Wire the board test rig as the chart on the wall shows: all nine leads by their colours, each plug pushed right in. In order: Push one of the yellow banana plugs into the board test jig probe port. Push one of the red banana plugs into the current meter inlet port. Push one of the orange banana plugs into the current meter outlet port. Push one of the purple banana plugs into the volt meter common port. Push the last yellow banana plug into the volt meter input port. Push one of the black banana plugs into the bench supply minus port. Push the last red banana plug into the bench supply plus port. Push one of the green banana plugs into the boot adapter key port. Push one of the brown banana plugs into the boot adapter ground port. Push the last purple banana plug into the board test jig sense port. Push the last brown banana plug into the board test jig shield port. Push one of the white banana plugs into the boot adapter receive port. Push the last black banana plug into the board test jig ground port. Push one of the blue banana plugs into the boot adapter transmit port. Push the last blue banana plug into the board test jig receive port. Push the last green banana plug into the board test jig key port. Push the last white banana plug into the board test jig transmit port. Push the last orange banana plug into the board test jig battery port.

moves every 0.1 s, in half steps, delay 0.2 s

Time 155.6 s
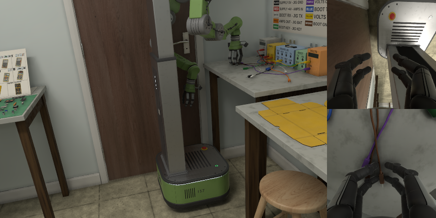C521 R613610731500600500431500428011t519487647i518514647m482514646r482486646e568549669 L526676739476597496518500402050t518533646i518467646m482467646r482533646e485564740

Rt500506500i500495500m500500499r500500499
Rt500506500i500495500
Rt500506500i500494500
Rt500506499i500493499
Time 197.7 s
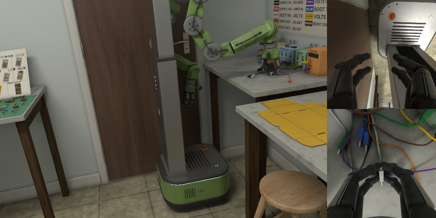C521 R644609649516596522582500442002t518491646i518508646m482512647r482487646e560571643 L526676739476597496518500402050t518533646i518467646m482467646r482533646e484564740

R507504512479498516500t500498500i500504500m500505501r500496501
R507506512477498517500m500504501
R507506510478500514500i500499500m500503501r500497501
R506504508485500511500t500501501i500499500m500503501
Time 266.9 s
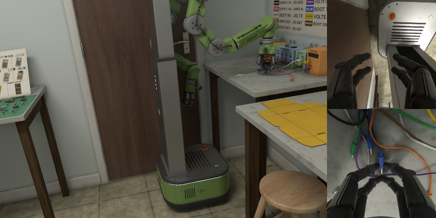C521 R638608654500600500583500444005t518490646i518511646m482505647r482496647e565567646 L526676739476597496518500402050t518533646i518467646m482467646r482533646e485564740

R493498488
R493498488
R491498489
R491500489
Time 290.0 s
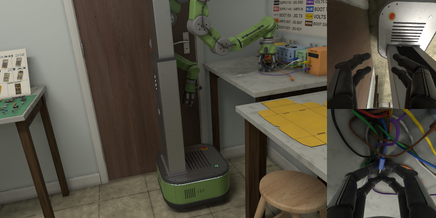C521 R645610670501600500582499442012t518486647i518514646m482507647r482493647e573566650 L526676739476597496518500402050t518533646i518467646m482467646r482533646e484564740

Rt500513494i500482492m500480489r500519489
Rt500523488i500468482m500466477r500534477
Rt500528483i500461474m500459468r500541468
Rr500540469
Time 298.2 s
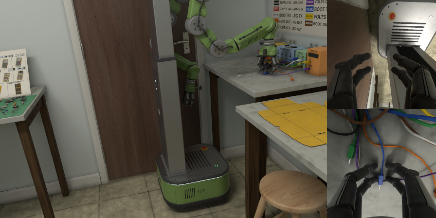C521 R640610656500600500573500432014t518486647i518516646m482517647r482484646e567568646 L526676739476597496518500402050t518533646i518467646m482467646r482533646e484564740

Rt500505500i500495500m500495500r500505500
Rt500505500i500495500m500495500r500500501
Rt500505500i500495500m500499500r500499500
Rt500505500i500495500
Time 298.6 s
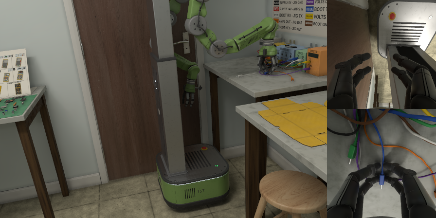C521 R640610656500600500573500432005t518491647i518512647m482513647r482487647e567568647 L526676739476597496518500402050t518533646i518467646m482467646r482533646e484564740

R497508499t500505500i500494500
Rt500505500
Rt500503498i500496498m500497499r500503499
Rt500514492i500480490m500481492r500519492
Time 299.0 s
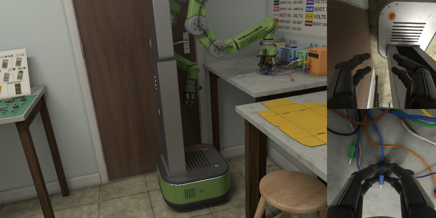C521 R640610656501600500573500432000t518495648i518509648m482513647r482486647e567568646 L526676739476597496518500402050t518533646i518467646m482467646r482533646e484564740

Rt500525485i500465478m500466481r500534481
Rt500531479i500457469m500459471r500541472
Rt500529480
R496500502m500460472r500540473
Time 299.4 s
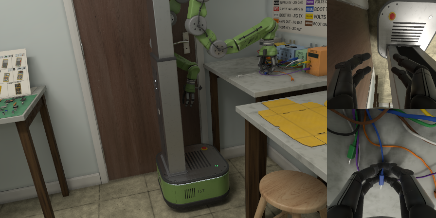C521 R641610656501600500573500432000t518498646i518507646m482510646r482489646e567568646 L526676739476597496518500402050t518533646i518467646m482467646r482533646e484564740

R496484502500494500500
R498464501500476500500i500459470
R502452499500444500500
R501450502498418501500
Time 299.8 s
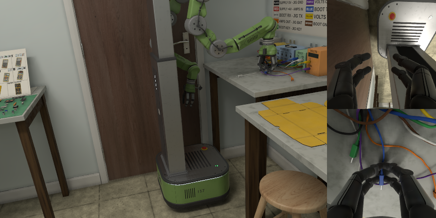C521 R640608657501600500576500435000t518498646i518507647m482510646r482489646e567568646 L526676739476597496518500402050t518533646i518467646m482467646r482533646e484564740

R507448510498408501500e511446504 Le500500500
R511448521500408500500e513436505 Le500500500
R520456535501408502500e522442510 Le500500500
R525468543500406500500
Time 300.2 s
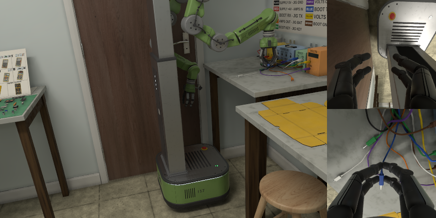C521 R641597658500600500599500487000t518498646i518507647m482510646r482489646e568560647 L526676739476597496518500402050t518533646i518467646m482467646r482533646e484564740

R530478548500406500500
R530484550500406500500
R531488552500408500500
R531490552502408499500
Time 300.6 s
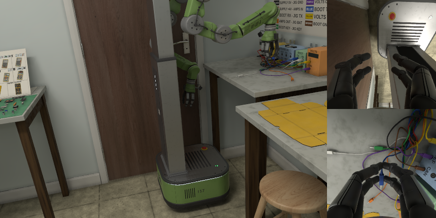C521 R646592666500600500589500545000t518498646i518507647m482510646r482489646e574550650 L526676739476597496518500402050t518533646i518467646m482467646r482533646e484564740

R531492552502408499500
R533496547502406499500
R535502539502406499500e532474519 Le500500500
R535508531501418497500e529478516
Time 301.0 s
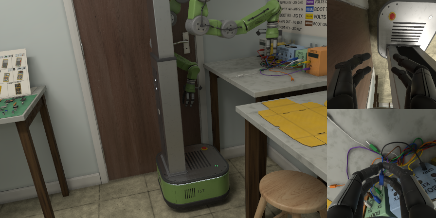C521 R653589678499600500533501594000t518498646i518507647m482510646r482489646e582545654 L526676739476597496518500402050t518533646i518467646m482467646r482533646e484564740

R533514521501446497500
R525514513501474497500
R513508505502492499500
hold
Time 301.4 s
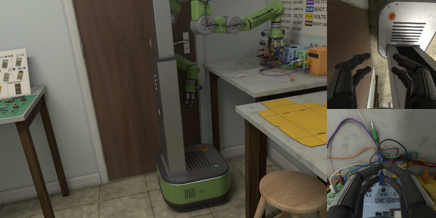C521 R661592684499600500483500599000t518498646i518507647m482510646r482489646e589540658 L526676739476597496518500402050t518533646i518467646m482467646r482533646e484564740

hold
R497500499499500498500
hold
hold
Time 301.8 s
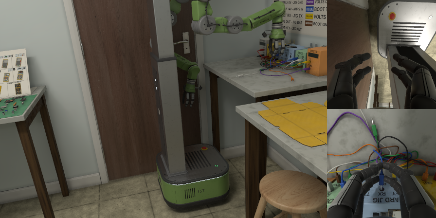C521 R662592685500600500481500598000t518498646i518507647m482510646r482489646e590540659 L526676739476597496518500402050t518533646i518467646m482467646r482533646e484564740

hold
R502506499500496500500
R506512498501492502500
R508512499
R511508500
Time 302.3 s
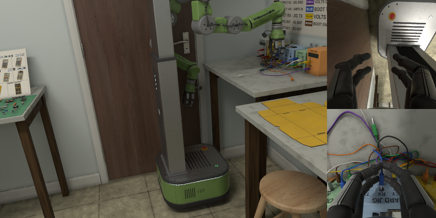C521 R662593685500600500481500598000t518498646i518507647m482510646r482489646e590541659 L526676739476597496518500402050t518533646i518467646m482467646r482533646e484564740

R512504502
R512502502
R512498502
R510496502
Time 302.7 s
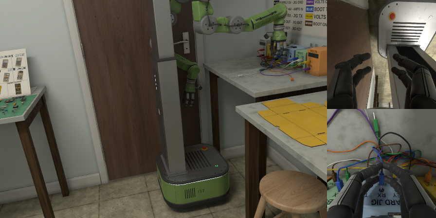C521 R665595685499600500478500597000t518498646i518507647m482510646r482489646e593541659 L526676739476597496518500402050t518533646i518467646m482467646r482533646e484564740

hold
R504494500501498497500
hold
hold
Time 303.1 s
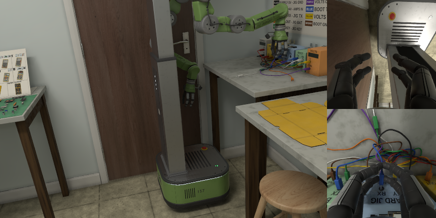C521 R666595685499600500478500598000t518498646i518507647m482510646r482489646e595540660 L526676739476597496518500402050t518533646i518467646m482467646r482533646e484564740

hold
hold
R513494501
R521492504
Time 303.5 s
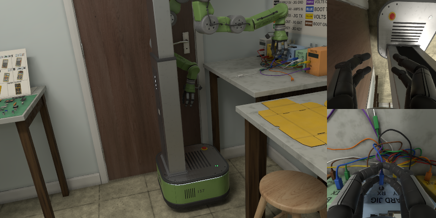C521 R666595685499600500477499597000t518498646i518507647m482510646r482489646e595540660 L526676739476597496518500402050t518533646i518467646m482467646r482533646e484564740

R528490505
R535492505
R530498504
R523496503
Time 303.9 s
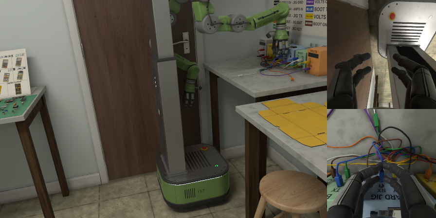C521 R668594686499600500477499597000t518498646i518507647m482510646r482489646e597539661 L526676739476597496518500402050t518533646i518467646m482467646r482533646e484564740

hold
hold
R504496500
R496496500
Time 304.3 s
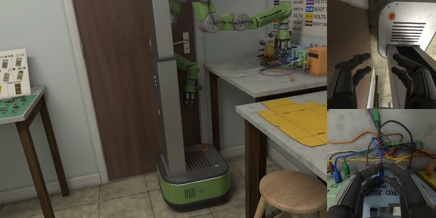C521 R671595686498600500477499597000t519499646i518508647m482510646r482489646e600538661 L526676739476597496518500402050t518533646i518467646m482467646r482533646e484564740

R495496498
hold
hold
hold
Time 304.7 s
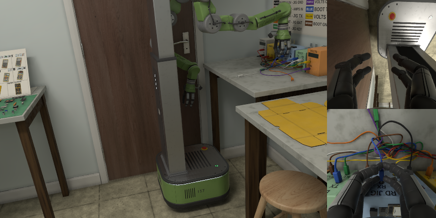C521 R671595686499600500477500597000t518499646i518508647m482510646r482489646e598538661 L527676739476597496518500402050t518533646i518467646m482467646r482533646e484564740

hold
R498498501499506498500t500524484i500462474m500463476r500536477
R500498500499510498500t500509493i500479488m500479489r500521489
R499498498t500491499i500501497m500499498r500501498
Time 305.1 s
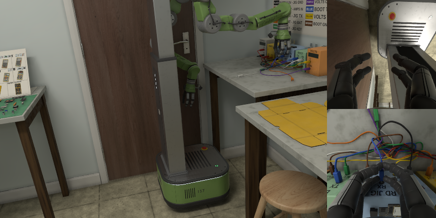C521 R671595686499600500477500597000t518499646i518508647m482510646r482489646e598539661 L526676739476597496518500402050t518533646i518467646m482467646r482533646e484564740

Rt500485501i500510500m500507501r500494501
R492500497t500485501m500507500r500493500
R483500496m500506500r500493501
R472502497t500498500m500503500r500497500
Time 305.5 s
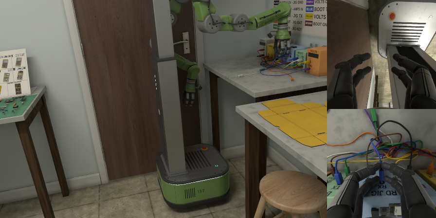C521 R671595686499600500481500598000t518493645i518507645m482512646r482488646e598539661 L526676739476597496518500402050t518533646i518467646m482467646r482533646e484564740

R470500496m500501500
R472500497m500499500r500501500
R481500497
hold
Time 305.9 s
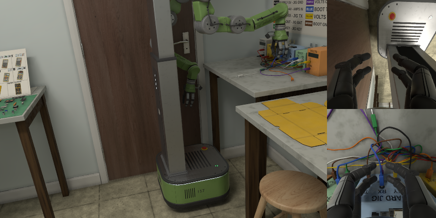C521 R666595685500600500481500598019t518482646i518517647m482519646r482482646e594541660 L526676739476597496518500402050t518533646i518467646m482467646r482533646e484564740

hold
R499500498
hold
hold
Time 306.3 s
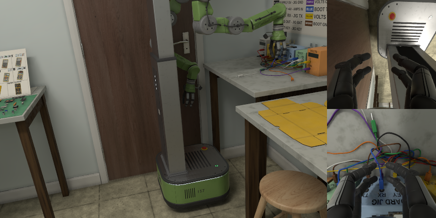C521 R664595685500600500481500598019t518482646i518517647m482518646r482482646e592542659 L526676739476597496518500402050t518533646i518467646m482467646r482533646e484564740

hold
R497498499
hold
R497498499
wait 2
Rt500504500i500495500m500495500r500505500
hold
Rt500504500i500495500m500495500r500505500
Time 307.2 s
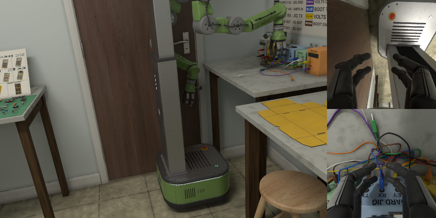C521 R664595685500600500481500598019t518482646i518517647m482518646r482482646e592541659 L526676739476597496518500402050t518533646i518467646m482467646r482533646e484564740

Rt500504500i500495500m500495500r500505500
Rt500504500i500495500m500495500r500505500
Rt500504500i500494500m500495500r500501500
Rt500504501i500494500m500500499r500500499
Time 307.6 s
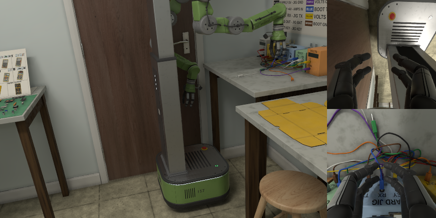C521 R664595685500600500481500598010t518487646i518512647m482513647r482487647e592541659 L526676739476597496518500402050t518533646i518467646m482467646r482533646e484564740

Rt500504500r500500499
Rt500505500
Rt500507496i500488494m500487495r500512495
Rt500516491i500474485m500472487r500526487
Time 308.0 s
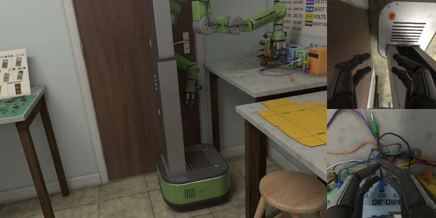C521 R664595685500600500481500598000t518492647i518506647m482511647r482487647e592541659 L526676739476597496518500402050t518533646i518467646m482467646r482533646e484564740

Rt500525483i500462472m500461475r500538476
Rt500528482i500461469m500464474r500536475
Rt500527482
R504498500i500461470m500467476
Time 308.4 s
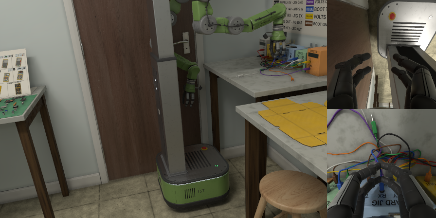C521 R664595685500600500481500598000t518494646i518504646m482503644r482495644e592542659 L526676739476597496518500402050t518533646i518467646m482467646r482533646e484564740

R513498501
R520498502
R523498503m500466475
R525498502
R523496503
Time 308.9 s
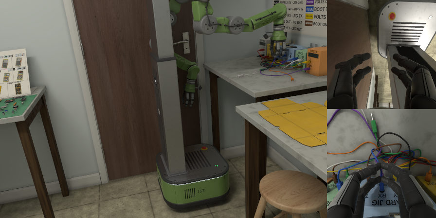C521 R664595685499600500481500598000t518495645i518504646m482504644r482494644e594541660 L526676739476597496518500402050t518533646i518467646m482467646r482533646e484564740

R522494501501500497500
hold
R518496501
R511496500
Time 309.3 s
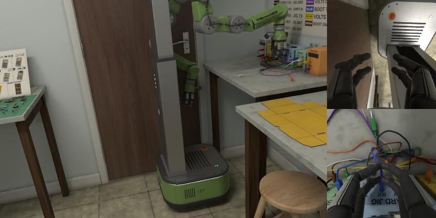C521 R665595685498600500482500598000t518495645i518504646m482504644r482494644e595541660 L526676739476597496518500402050t518533646i518467646m482467646r482533646e484564740

R508496499
hold
hold
R509494500
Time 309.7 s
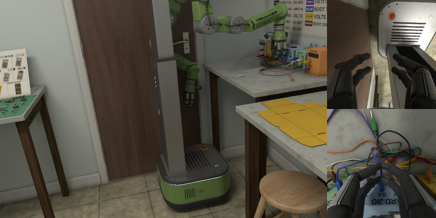C521 R665595685499600500482500598000t518495645i518504646m482504644r482494644e594541660 L526676739476597496518500402050t518533646i518467646m482467646r482533646e484564740

hold
R509496500t500523485i500465474m500469479r500531479
R506496499t500510493i500482488m500486491r500516491
R499484498t500493499i500505498m500507500r500495500
R494466496t500487501i500515500m500514502r500487502
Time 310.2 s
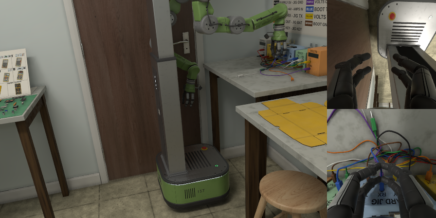C521 R665595685499600500482500598000t518495645i518504646m482504644r482494644e594541660 L526676739476597496518500402050t518533646i518467646m482467646r482533646e484564740

R484462494499478498500i500514502m500516503r500485503
R469476489500442500500m500511502r500490502
R459492487500414500500i500504501m500504501r500497501e464484487 Le499500498
R456500484500406500500
